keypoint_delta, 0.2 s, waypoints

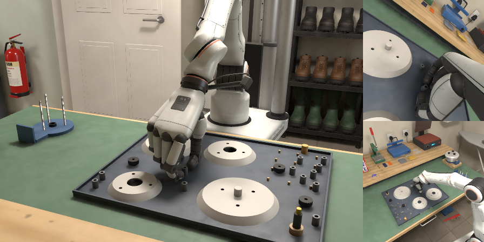R 6 432 766, 0 100 -1, -51 -1 -86, 15, tips 24 41 155, 25 92 156, 9 62 106, -14 57 94, -30 55 85. Base. Camera 1263, 0 36 93, 100 0 0

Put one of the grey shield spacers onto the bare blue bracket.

R500499500497501496502501504t500502500i499498501m500500500r500500500l500500500
